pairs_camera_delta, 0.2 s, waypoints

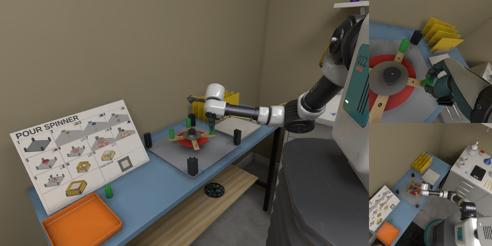R 132 16 1026, 5 90 43, 14 -44 89, 16, tips 14 31 124, 24 61 125, 7 63 125, -10 43 56, -22 41 51. Base. Camera 573, -5 -90 -44

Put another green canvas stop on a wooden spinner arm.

position x=+0 y=+1 z=+0 rotation rx=-0.1 ry=+0.0 rz=+0.0 grip=+2 thumb thumb_x=+0 thumb_y=-2 thumb_z=+0 index index_x=-1 index_y=+3 index_z=+0 middle middle_x=-1 middle_y=+2 middle_z=+0 ring ring_x=+0 ring_y=-1 ring_z=+0 little little_x=+0 little_y=+0 little_z=+0 | base forward=+0 left=+0 turn_left=+0.0
